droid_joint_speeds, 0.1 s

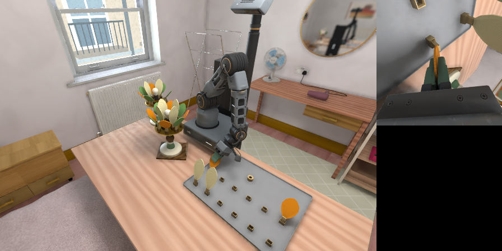R joints -74 30 140 -72 43 58, 248 222 880, 60 -26 -76, 78 -1 62, 2. Torso joints 533. Base. Camera 859 657 1573, -58 -61 -54, -72 70 -1

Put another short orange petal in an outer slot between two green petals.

[0.00, -0.19, 0.03, 0.15, 0.05, -0.21, 0.99, 0.000, 0.000, 0.000, 0.00]
